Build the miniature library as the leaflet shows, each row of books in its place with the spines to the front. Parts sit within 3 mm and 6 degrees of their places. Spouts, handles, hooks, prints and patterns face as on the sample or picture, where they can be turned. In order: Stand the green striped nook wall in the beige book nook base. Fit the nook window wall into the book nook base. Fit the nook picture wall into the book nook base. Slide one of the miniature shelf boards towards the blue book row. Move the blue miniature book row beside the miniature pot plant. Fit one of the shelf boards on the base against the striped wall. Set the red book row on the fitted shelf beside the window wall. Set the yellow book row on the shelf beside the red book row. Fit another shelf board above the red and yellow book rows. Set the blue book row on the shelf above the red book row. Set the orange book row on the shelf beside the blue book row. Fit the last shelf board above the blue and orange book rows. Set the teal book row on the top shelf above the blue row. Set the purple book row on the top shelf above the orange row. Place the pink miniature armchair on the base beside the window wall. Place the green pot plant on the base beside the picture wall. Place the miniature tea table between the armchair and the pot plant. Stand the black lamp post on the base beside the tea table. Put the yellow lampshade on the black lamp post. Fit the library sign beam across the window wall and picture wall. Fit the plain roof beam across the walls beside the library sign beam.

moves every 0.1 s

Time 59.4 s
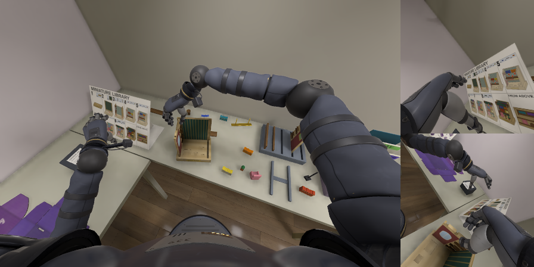C552 R475605347498600498400498491024t515527625i521566626m504567625r487566622l473569609e568551316 L400611342473577558532564430096t515512623i521394624m504394625r487393622l472396602e406622224 E500552

R537501500500502500500
R548500499500502500500e542498490
R554499500500503500500e546498486
R555499500500503500500e546497483
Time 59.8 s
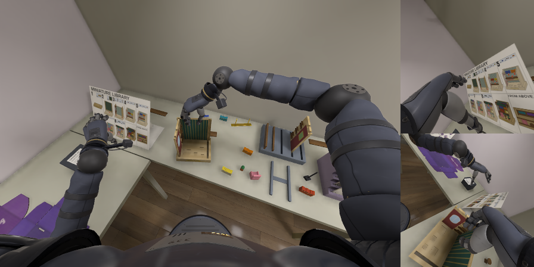C552 R495606347498600499400498495024t515527625i521566626m504567625r487566622l473569609e584551311 L400611342473577558532564430096t515512623i521394624m504394625r487393622l472396602e406622224 E500552

R555499500500503500500e544499480
R555499500500503499500e542499478
R555497501500503499500e539499476
R556497501499503499500e535499476
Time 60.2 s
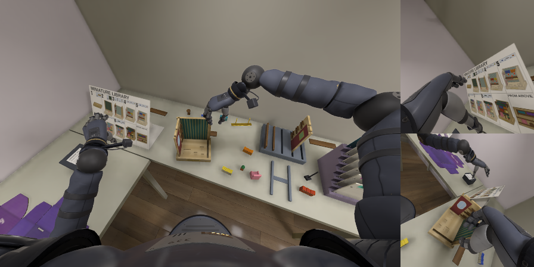C552 R519604347498600499400498500024t515527625i521566626m504567625r487566622l473569609e603550302 L400610342473577558532564430096t515512623i521394624m504394625r487393622l472396602e405622224 E500552

R555494502500503500500e532498475
R555494502500503500500
R555494502500503499500
R555492503500503499500
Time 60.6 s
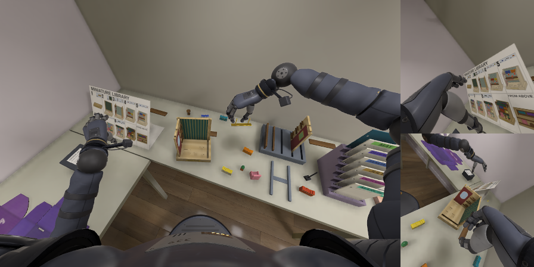C552 R543602348499600500400499504024t515527625i521566626m504567625r487566622l473569609e616550291 L400611342473577558532564430096t515512623i521394624m504394625r487393622l472396602e405622224 E500552

R554491504499503500500e520497477
R554492505499504500500e517495479
R554494504500504499500
R555497504500503499500
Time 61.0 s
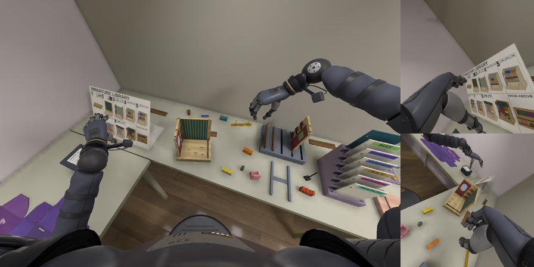C552 R567599350499600500400499510024t515527625i521566626m504567625r487566622l473569609e624549281 L400611342473577558532564430096t515512623i521394624m504394625r487393622l472396602e406622224 E500552

R555500504500503499500
R555502504500503499500
R555505503500503499500e507499489
R555507503500503500500e504500493
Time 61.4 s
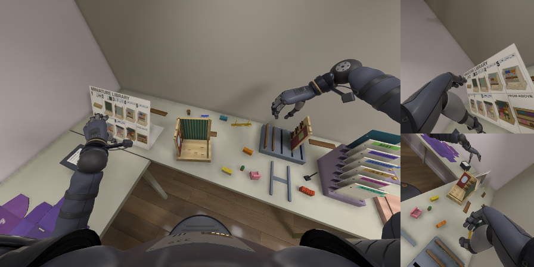C552 R591600352499600500401499514024t515527625i521566626m504567625r487566622l473569609e627550275 L400611342473577558532564430096t515512623i521394624m504394625r487393622l472396602e406622224 E500552

R554508503500503499500e502502497
R554509503500503499500e500503500
R554510503500503499500e498502504
R552512503500503499500
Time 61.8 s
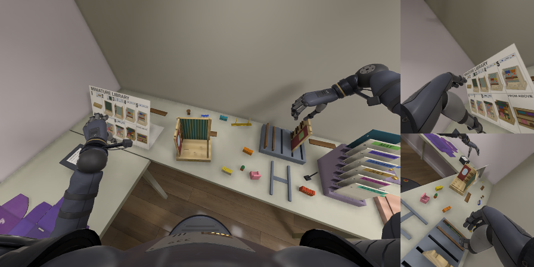C552 R615604353499600500402500519024t515527625i521566626m504567625r487566622l473569609e627550275 L400610342473577558532564430096t515512623i521394624m504394625r487393622l472396602e405621224 E500552

R544511503500503499500
R535509502500502499500
R523506501
R512503501500501499500
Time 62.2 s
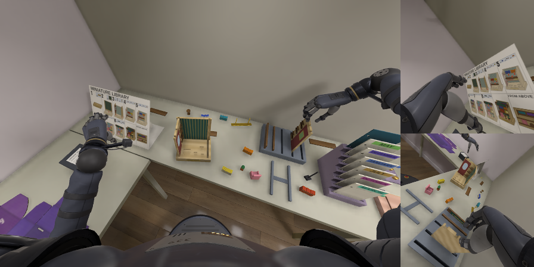C552 R628607353500600500402500521024t515527625i521566626m504567625r487566622l473569609e624553280 L400610342473577558532564430096t515512623i521394624m504394625r487393622l472396602e405622224 E500552

R505501501
hold
hold
R500507500
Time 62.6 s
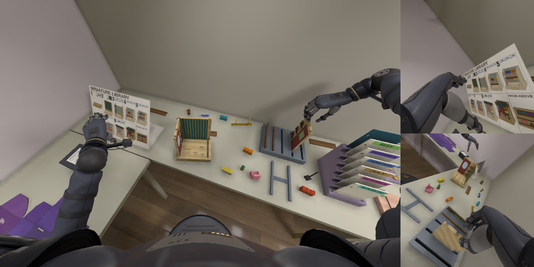C552 R629608354500600500402500522024t515527625i521566626m504567625r487566622l473569609e624553281 L400610342473577558532564430096t515512623i521394624m504394625r487393622l472396602e405622224 E500552

R501514500501500500500
R501519501
R501520501
R500519500
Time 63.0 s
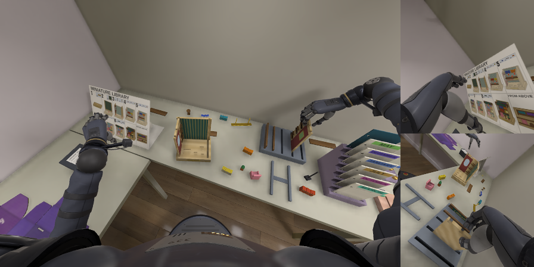C552 R629616354500600501402500522024t515527625i521566626m504567625r487566622l473569609e623556281 L400610342473577558532564430096t515512623i521394624m504394625r487393622l472396602e405622224 E500552

R500515500
R500508500
hold
R500500499
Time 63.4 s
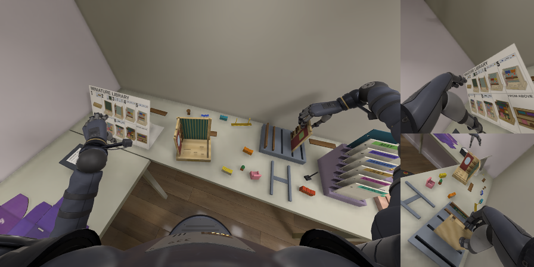C552 R629619354500600501402500522024t515527625i521566626m504567625r487566622l473569609e622558282 L400610342473577558532564430096t515512623i521394624m504394625r487393622l472396602e405622224 E500552

Rt500505500i500495500m500497500r500496500l500496500
Rt500506500m500496500r500495500l500495500
Ri500494500m500496500r500495500
Rt500505500i500494500m500496500r500495500l500495500
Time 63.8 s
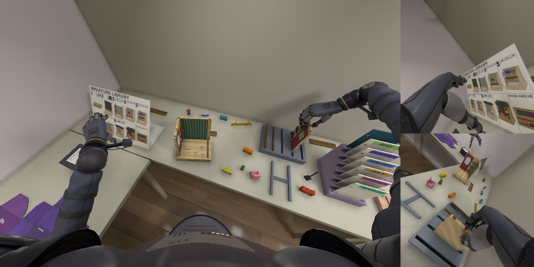C552 R629619354500600501402500522015t516532625i521561626m504563625r487562622l472564609e622558282 L400610342473577558532564430096t515512623i521394624m504394625r487393622l472396602e405622224 E500552

Rt499505500i500494500m500496500r500495500l500496500
Rt499505500i500494500m500496501r500495500l500495500
Rt500501500i500497500m500496501r500495500l500495500
Ri500499499m500495500r500494500l500495500
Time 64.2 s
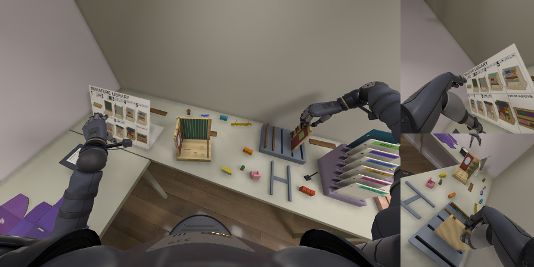C552 R629619354500600501402500522007t515535625i521557626m504557626r487555622l472557609e622558282 L400610342473577558532564430096t515512623i521394624m504394625r487393622l472396602e405622224 E500552

Rt500500499m500494499l500495500
Rm500494499
Rt500510497i500494498m500499499r501497500l500496500
Rt501518494i499490497m500499498
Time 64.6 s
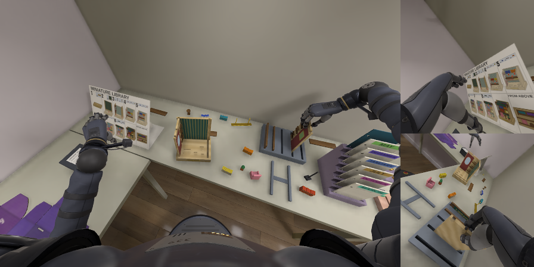C552 R629619354500600501402500522005t515535625i521556625m504554625r487551622l472552609e622558282 L400610342473577558532564430096t515512623i521394624m504394625r487393622l472396602e405622224 E500552

Rt502524491i499488496m500497497r501497499
Rt502522492r501495498
hold
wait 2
R500492500
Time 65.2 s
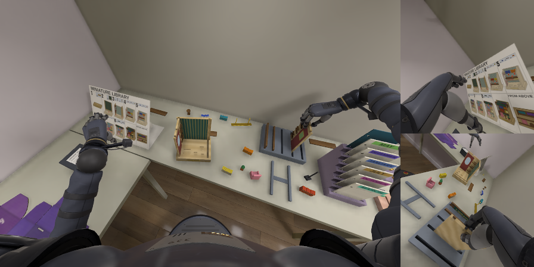C552 R629619354500600501402500522003t515537624i521556626m504554625r488551622l472551609e622558282 L400610342473577558532564430096t515512623i521394624m504394625r487393622l472396602e405622224 E500552

R500484500
R500479500e503488498
R499478500
R499483500
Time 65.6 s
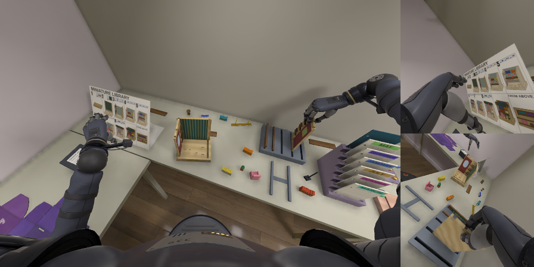C552 R629611354500600501402500522003t516537624i521556626m504554624r488550622l472551609e623555281 L400611342473577558532564430096t515512623i521394624m504394625r487393622l472396602e406622224 E500552

R500491500
R501496500t501520493i499487495m500497499
R500498500
hold
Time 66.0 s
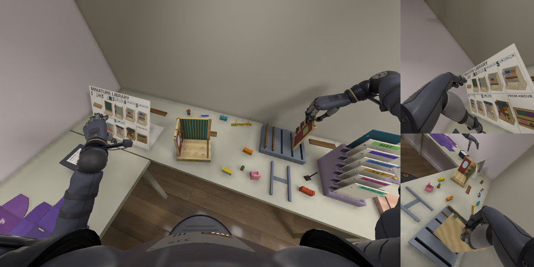C552 R629610354500600501402500522003t516537625i521556626m504554625r488550622l472551609e624554281 L400611342473577558532564430096t515512623i521394624m504394625r487393622l472396602e405622224 E500552

hold
R491495498
R480491496
R468487494501498500500
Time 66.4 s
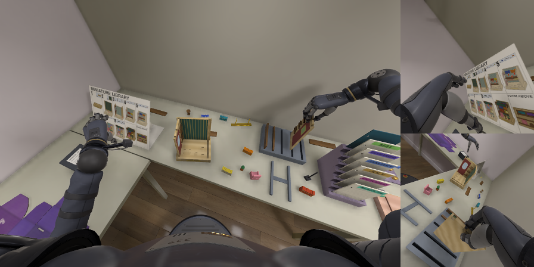C552 R623607353501600501402500522003t516537625i521556626m504554625r488550622l472551609e626553277 L400611342473577558532564430096t515512623i521394624m504394625r487393622l472396602e405622224 E500552

R461485492
R457485491501497500500
R456486492501497500500t500519492i500486494e507492488
R456488492501497500500
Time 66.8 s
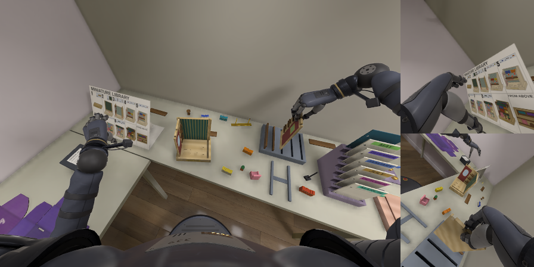C552 R605601350501600503402501517003t516537625i521556626m504554625r488550622l472551609e630550270 L400611342473577558532564430096t515512623i521394624m504394625r487393622l472396602e405622224 E500552

R455491492500497501500
R455493491500497501500
R455495492501497500500
R455499492501497500500
